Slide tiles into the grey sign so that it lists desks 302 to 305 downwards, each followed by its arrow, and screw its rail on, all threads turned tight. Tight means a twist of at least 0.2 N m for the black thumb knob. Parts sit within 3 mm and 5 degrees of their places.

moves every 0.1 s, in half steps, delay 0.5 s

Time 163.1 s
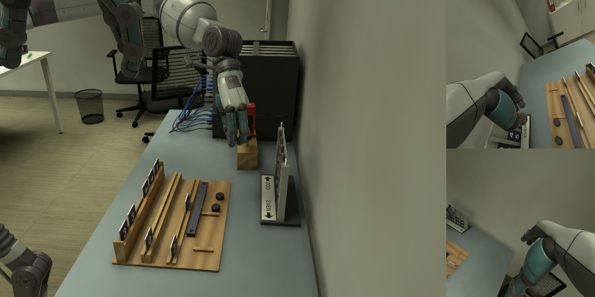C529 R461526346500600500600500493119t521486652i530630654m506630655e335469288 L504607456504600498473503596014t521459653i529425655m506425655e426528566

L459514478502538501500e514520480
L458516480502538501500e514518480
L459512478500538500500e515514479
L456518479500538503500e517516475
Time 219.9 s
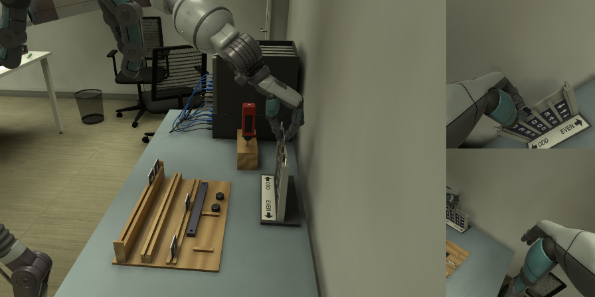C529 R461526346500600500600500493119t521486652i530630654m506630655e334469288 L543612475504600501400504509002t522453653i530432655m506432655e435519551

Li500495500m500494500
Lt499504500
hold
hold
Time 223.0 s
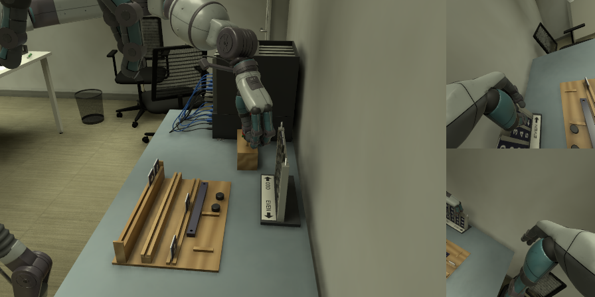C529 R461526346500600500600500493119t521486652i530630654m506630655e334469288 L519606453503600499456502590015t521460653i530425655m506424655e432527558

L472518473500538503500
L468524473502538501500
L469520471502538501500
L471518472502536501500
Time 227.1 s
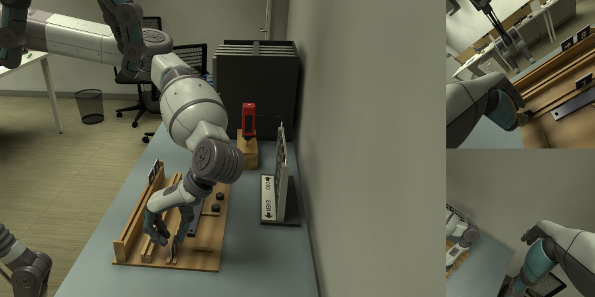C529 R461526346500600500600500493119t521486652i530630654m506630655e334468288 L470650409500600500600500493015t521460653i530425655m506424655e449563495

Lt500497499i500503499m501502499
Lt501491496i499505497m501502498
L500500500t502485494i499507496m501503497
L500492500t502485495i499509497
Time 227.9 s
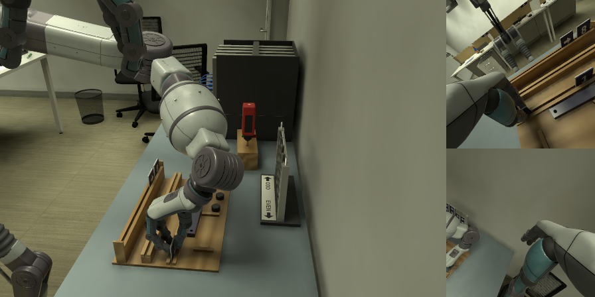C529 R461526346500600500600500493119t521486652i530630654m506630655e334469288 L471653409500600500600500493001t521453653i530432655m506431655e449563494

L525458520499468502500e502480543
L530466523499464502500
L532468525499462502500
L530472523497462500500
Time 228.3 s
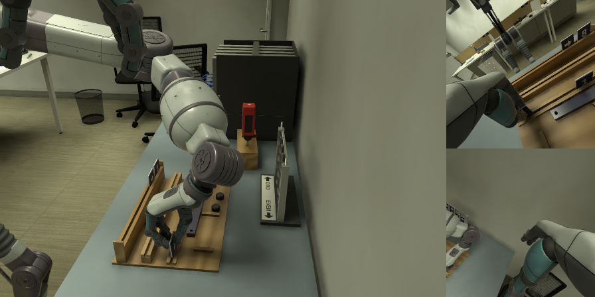C529 R461526346500600500600500493119t521486652i530630654m506630655e334468288 L471647409500600500600500496000t521452653i530432655m506431655e450560497

L528474522498462499500e494486550
L530474523498462499500e494484547
L531472522497462500500e494486547
L531472522497462500500
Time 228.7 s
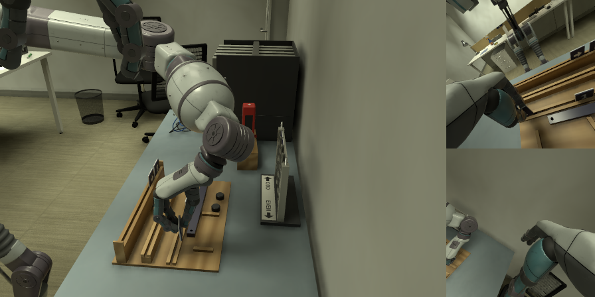C529 R461526346500600500600500494119t521486652i530630654m506630655e334469288 L476639413500600500599500516000t521452653i530432655m506431655e450557504

L530474523500462500500
L530472523498462499500
L530474523497462500500e488484545
L530474523497462500500
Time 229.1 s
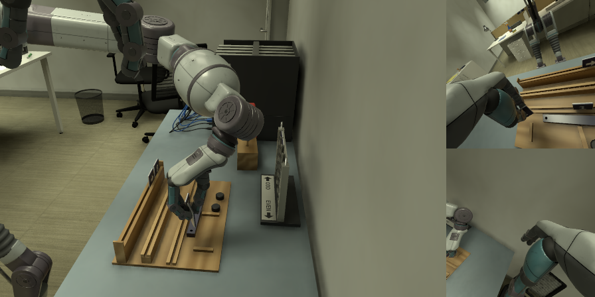C529 R461526346500600500600500493119t521486652i530630654m506630655e334468288 L483633418500600499589500546000t521452653i530432655m506431655e448553517

L530472523498464499500
L528476522498464499500
L531472522498462499500e487480542
L530472523498462499500e488476541
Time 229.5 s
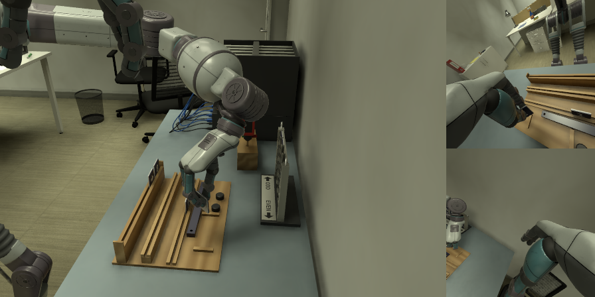C529 R461526346500600500600500494119t521486652i530630654m506630655e334469288 L490627423501600499572500569000t521452653i530432655m506431655e446551527

L530472523498462499500e487478540
L530472523497462500500e485478536
L528474522497462500500e486476534
L528474522498462499500
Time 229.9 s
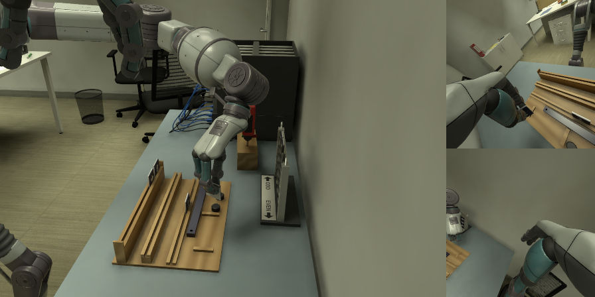C529 R461526346500600500600500493119t521486652i530630654m506630655e334468288 L495622427501600498553501585000t521452653i530432655m506431655e444548533

L528476522500464500500
L533470523498462499500
L529472521498462499500e488466524
L528474522498462499500e487462522
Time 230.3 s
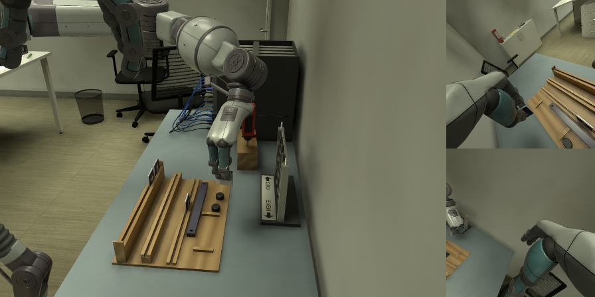C529 R461526346500600500600500493119t521486652i530630654m506630655e334469288 L502616432501600498527502596000t521452653i530432655m506431655e441543541

L529472521498464499500e486462520
L530474523498462499500e487462518
L530480523500462500500e491464513
L531478522498462499500e490460510
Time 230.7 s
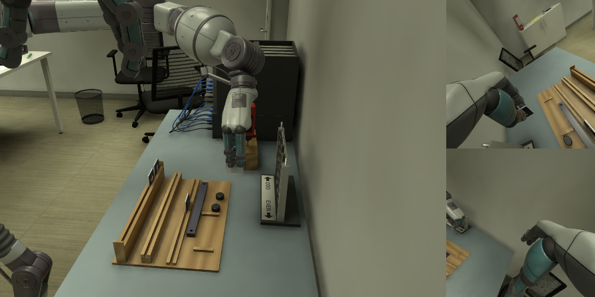C529 R461526346500600500600500493119t521486652i530630654m506630655e334469288 L508610437502600498499502600000t521452653i530432655m506431655e438538548

L529480521498464499500e491456506
L528482522500464497500
L528490522500462500500
L529492521500462500500
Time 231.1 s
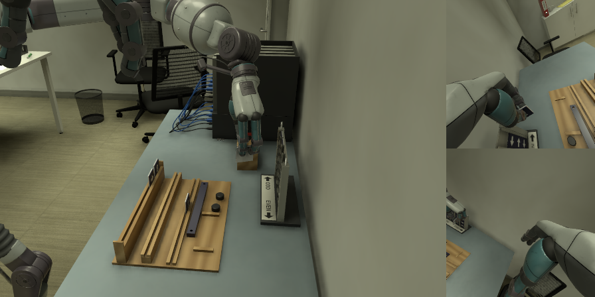C529 R461526346500600500600500493119t521486652i530630654m506630655e335469288 L516604443502600498467503594000t521452653i530432655m506431655e435528553

L531494522500462500500
L529496521500462500500e499462487
L529496521500462497500e502464484
L528498522500462497500e502468484
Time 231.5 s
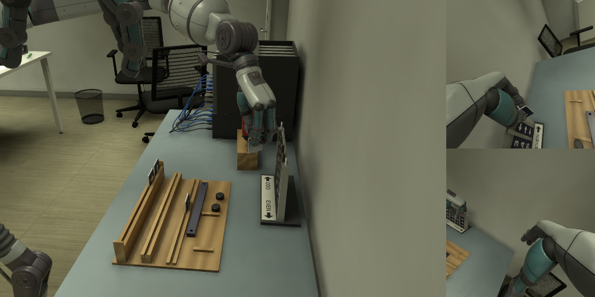C529 R461526346500600500600500493119t521486652i530630654m506630655e335468288 L522600447503600498443504582000t521452653i530432655m506431655e434519553

L530500523500462500500
L531500522500462500500t502487495i499509496m500504498
L529502521501462498500
L529504521501462498500
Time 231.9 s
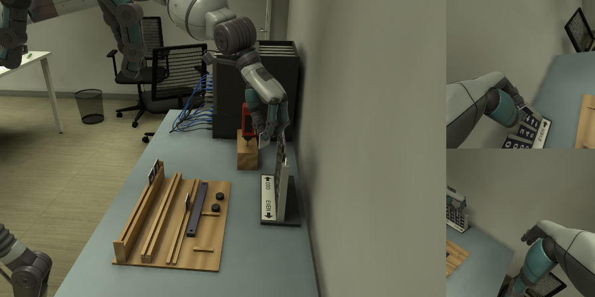C529 R461526346500600500600500493119t521486652i530630654m506630655e334468288 L528599452503600498424503565000t521452653i530432655m506431655e434514552

L529506521500464500500e511496478
L526512518500468500500e512498476
L521516515501472498500e509500480
L513522509501482498500
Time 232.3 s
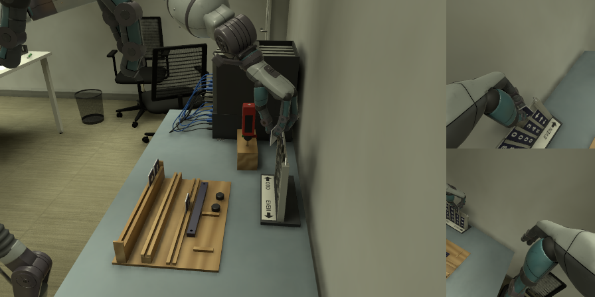C529 R461526346500600500600500493119t521486652i530630654m506630655e334469288 L535599457504600498408504538000t521452653i530432654m506431655e435509548

L505524503
L500522503500498500500
L500508503
L500500500
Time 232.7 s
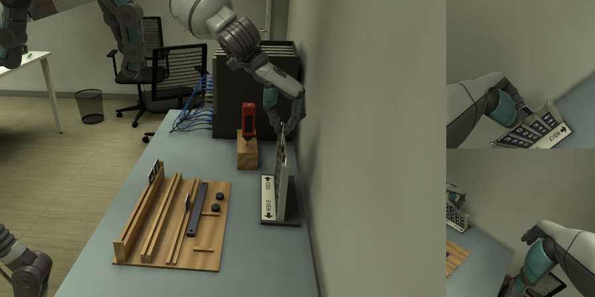C529 R461526346500600500600500493119t521486652i530630654m506630655e334469288 L541601461504600499401504513000t521452653i530432654m506431654e437508543

hold
hold
hold
L499504502503500500500
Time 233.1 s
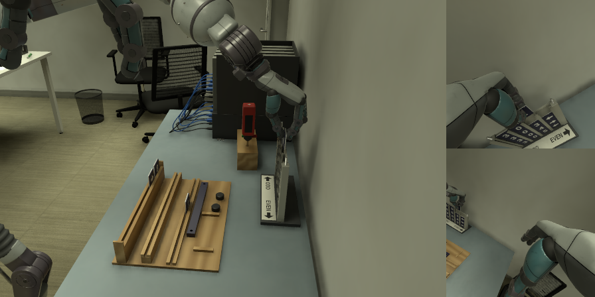C529 R461526346500600500600500493119t521486652i530630654m506630655e334468288 L542605462504600499400504508000t521452653i530432654m506431654e438510542

L499510502504500498500e502510501
L500512500504500498500e503524507
L502514501e503526507
L499518502e502518504
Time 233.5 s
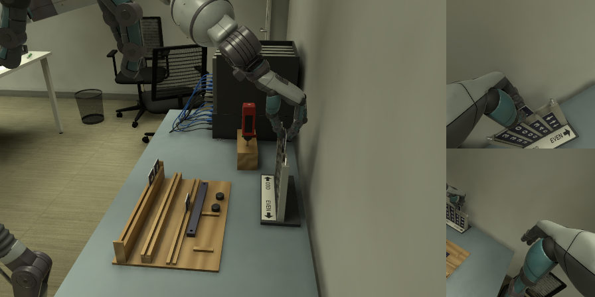C529 R461526346500600500600500493119t521486652i530630654m506630655e334468288 L542605462505600499400505508000t521452653i530432654m506431654e438511542

L502512501e502510501
L498520499
L500516500
L500510500
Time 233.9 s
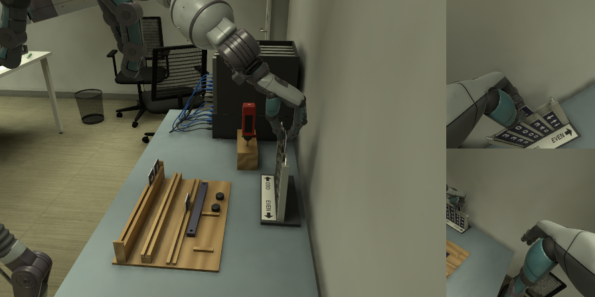C529 R461526346500600500600500493119t521486652i530630654m506630655e334468288 L542607462506600502400505508000t521452653i530432654m506431654e438513543

L500508500
hold
L500502500
hold
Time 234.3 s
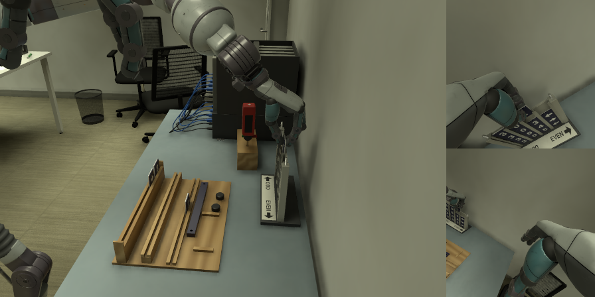C529 R461526346500600500600500493119t521486652i530630654m506630655e335469288 L542611463505600502400505508000t521452653i530432654m506431654e439516543

hold
Lt502490498i500507498m500503499
Lt501497499i500502499m500501499
Lt500501500i500499500m500499500
hold
Li500499500m500499500
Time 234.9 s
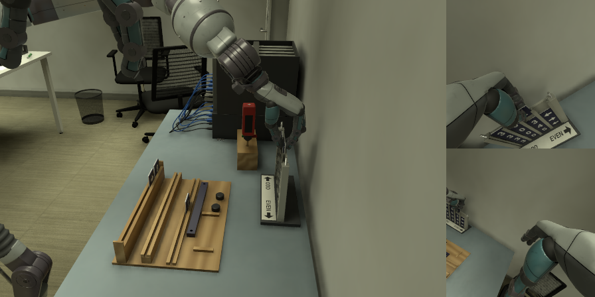C529 R461526346500600500600500493119t521486652i530630654m506630655e334469288 L542612463506600502400505508000t521452653i530432654m506431654e439517543

Lt500501500m500499500
Lt500503500i500497500m500497500
Lt500505500i500496500m500496500
Lt500503500m500496500
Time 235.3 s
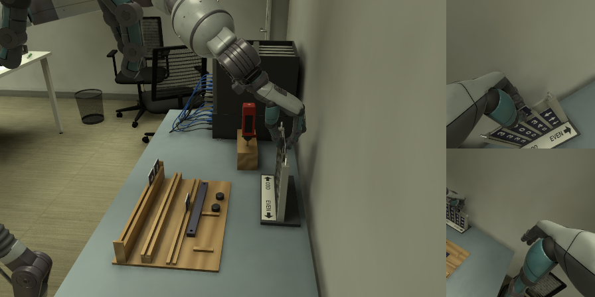C529 R461526346500600500600500493119t521486652i530630654m506630655e334469288 L542612463506600502400505508003t521454653i530431655m506430654e439517543

Lt500502500i500497500
hold
Lt500501500
L500498500
L500490500
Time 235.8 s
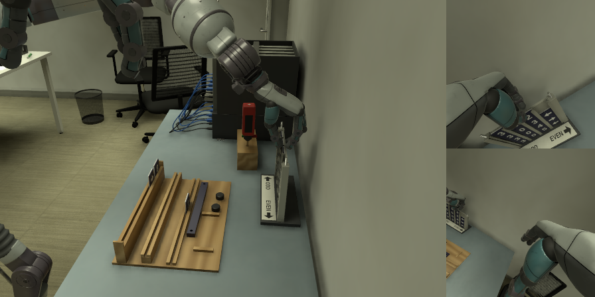C529 R461526346500600500600500493119t521486652i530630654m506630655e334469288 L542612463506600502400505508009t521457653i530428655m506428654e439517543

L498480499
L493470500500506500500
L484466501500516500500
L472472505500526500500e480482532
L464484506502532501500e476484537
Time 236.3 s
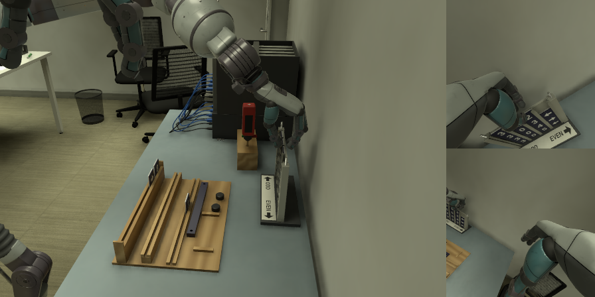C529 R461526346500600500600500493119t521486652i530630654m506630655e334469288 L542612463506600502400505508014t521459653i530425655m506425654e439517543

L461492504502536501500e475490539
L459500503500538503500e478500538
L461498504499538502500e476498537
L459504506500538503500
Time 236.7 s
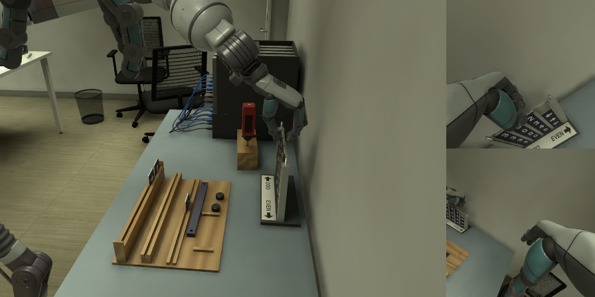C529 R461526346500600500600500493119t521486652i530630654m506630655e334469288 L540606463506600502401506516014t521459653i530425655m506425654e436514548

L461496504500538500500
L455506505500538503500
L459502506500538503500
L461500504499540502500
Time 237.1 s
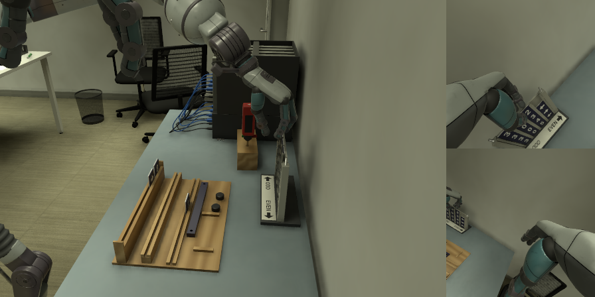C529 R461526346500600500600500493119t521486652i530630654m506630655e335469288 L531604463506600501409505541014t521459653i530425655m506425654e431513556

L461504504500540503500
L461504504502538501500
L459506503502538501500
L459510506500538503500e488530521
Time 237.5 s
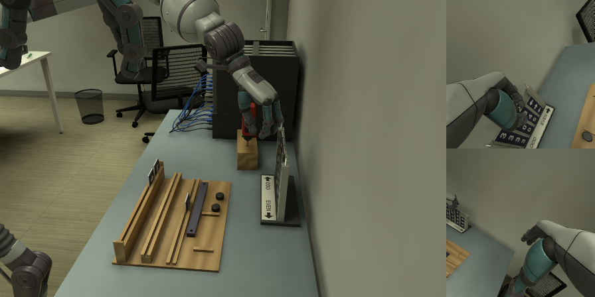C529 R461526346500600500600500494119t521486652i530630654m506630655e334468288 L522604464506600500424504565014t521459653i530425655m506425654e427515563

L458510505500538503500
L459510503500538503500
L461512504500538503500
L461514504500538503500
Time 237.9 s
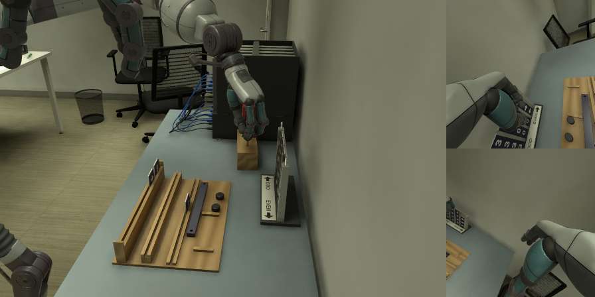C529 R461526346500600500600500493119t521486652i530630654m506630655e334468288 L515605465506600500443504582014t521459653i530425655m506425654e424520567

L461516504500538503500
L459516503502538501500e504520498
L459516503502538501500e505514496
L459514503503540502500e502514497
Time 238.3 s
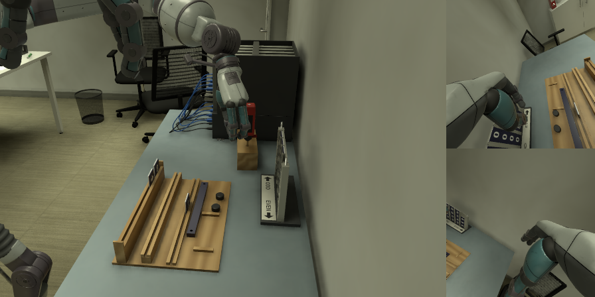C529 R461526346500600500600500493119t521486652i530630654m506630655e334469288 L505607466505600499472503596014t521459653i530425655m506425654e421529572

L461514504502538504500e503516495
L461514504500538503500e503514495
L458516505502538501500e507514493
L459514503503538502500e509510491
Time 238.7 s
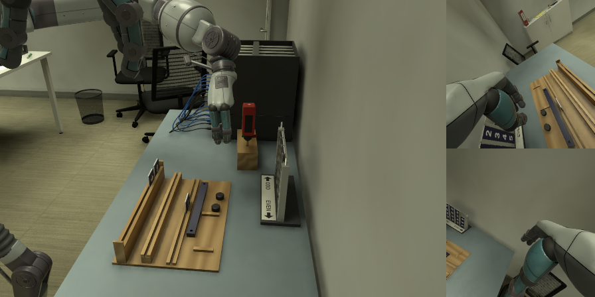C529 R461526346500600500600500493119t521486652i530630654m506630655e334469288 L497610467505600498496502600014t521459653i530425655m506425654e421533573

L461514504503538502500e510510490
L461512504502538501500e511508488
L459514503502538501500e512506486
L459514503503538502500
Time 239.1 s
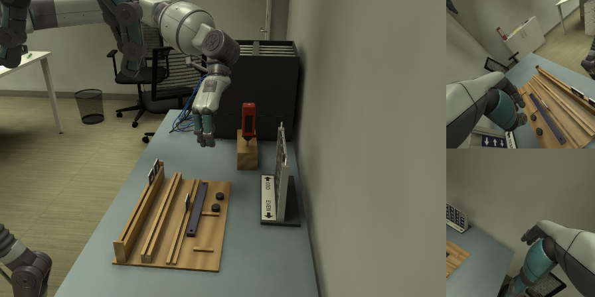C529 R461526346500600500600500493119t521486652i530630654m506630655e334468288 L487613467504600497528502596014t521459653i530425655m506425654e422537572

L462514502503538502500
L462514502502538501500
L459514503502538501500e509502487
L459514503503538502500e510498485
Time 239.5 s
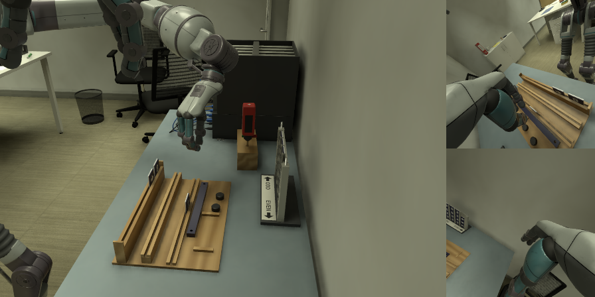C529 R461526346500600500600500493119t521486652i530630654m506630655e334469288 L479616468503600497551501586014t521459653i530425655m506425654e423538571

L462514502502538501500e513500485
L459516503502538501500
L459514503503538500500
L462510502503538500500
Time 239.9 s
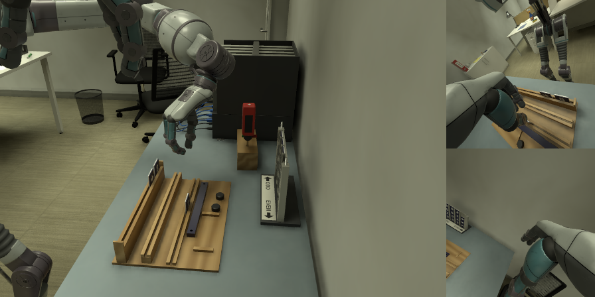C529 R461526346500600500600500493119t521486652i530630654m506630655e334469288 L469619469502600498576500565014t521459653i530425655m506425654e425540568

L459514503503538502500
L459514503503538502500e511500484
L461520504502538501500e511498484
L463524504502536501500
